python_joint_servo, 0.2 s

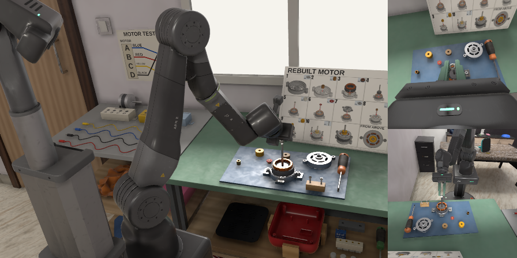R joints 30 32 115 -68 -24 -136, 553 -214 160, 74 2 -68, 2 -100 0, 14. Torso joints 394. Base. Camera -550 -576 813, 75 48 -45, 48 -87 -13
arm.servo_j([0.525, 0.557, 1.999, -1.191, -0.426, -2.374])
arm.gripper.move(0.014)
torso.move(0.394)
base.move(0.000, 0.000, 0.000)

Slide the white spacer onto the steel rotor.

arm.servo_j([0.519, 0.567, 2.001, -1.161, -0.427, -2.401])
arm.gripper.move(0.009)
